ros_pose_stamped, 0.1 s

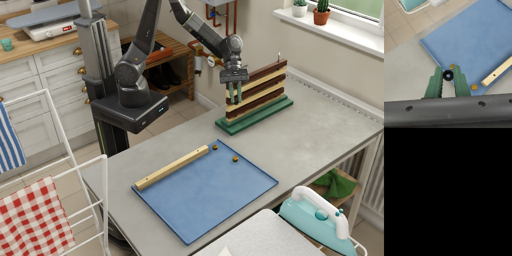R 599 33 259, 43 -52 -74, -77 -63 0, 17. Base. Camera 1261 -1156 1146, -48 64 -60, 82 57 -4
pose: {position: {x: 0.5990, y: 0.0334, z: 0.2586}, orientation: {x: 0.843, y: -0.399, z: 0.326, w: 0.154}}
gripper: {position: 0.0168}
base: {forward: 0.0000, left: 0.0000, turn_left: 0.000}

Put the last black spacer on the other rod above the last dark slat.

pose: {position: {x: 0.5978, y: 0.0874, z: 0.2723}, orientation: {x: 0.863, y: -0.358, z: 0.329, w: 0.136}}
gripper: {position: 0.0000}
base: {forward: -0.0002, left: 0.0003, turn_left: 0.000}
